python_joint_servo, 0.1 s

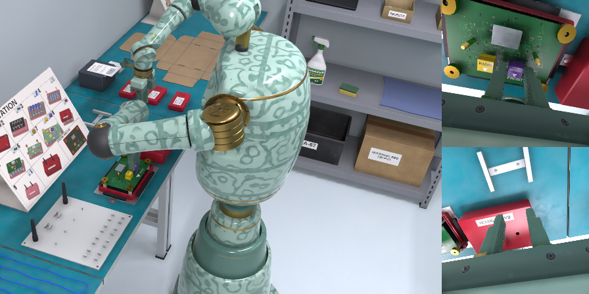R joints 109 49 -128 115 -114 73 -129, 413 -250 130, 0 -1 -100, -13 -99 1, 32. L joints 82 13 -108 102 97 -87 -67, 362 12 58, 0 0 -100, -12 -99 0, 27. Torso joints 367. Base. Camera -62 1337 1226, 8 -79 -61, -98 -18 10
right.servo_j([1.907, 0.856, -2.229, 2.009, -1.992, 1.271, -2.245])
right.gripper.move(0.032)
left.servo_j([1.426, 0.231, -1.878, 1.787, 1.695, -1.521, -1.177])
left.gripper.move(0.027)
torso.move(0.367)
base.move(0.000, 0.000, 0.000)

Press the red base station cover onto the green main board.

right.servo_j([1.904, 0.855, -2.229, 2.025, -2.004, 1.270, -2.224])
left.servo_j([1.434, 0.234, -1.877, 1.796, 1.704, -1.526, -1.171])
left.gripper.move(0.036)
